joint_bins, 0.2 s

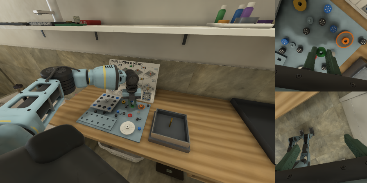R joints 30 115 17 123 -55 96 -143, 315 -386 316, 0 0 -100, 0 -100 0, 110. L joints 113 50 -101 90 91 -80 73, 540 323 68, 0 0 -100, 57 -82 1, 23. Torso joints 449. Base. Head 32 36. Camera 163 47 519, 69 43 -59, 53 -85 0

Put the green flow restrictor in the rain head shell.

128 128 128 128 128 128 128 255 137 115 126 133 134 125 132 47 128 128 128 128 128 128
